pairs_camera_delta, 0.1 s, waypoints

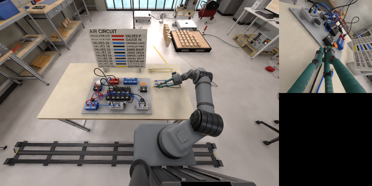R 185 -68 883, -91 32 26, -39 -45 -80, 15. Base. Head 0 57. Camera 767, 0 -54 -84

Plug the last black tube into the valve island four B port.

position x=+0 y=-9 z=-14 grip=-15 | base forward=+0 left=+0 turn_left=+0.0
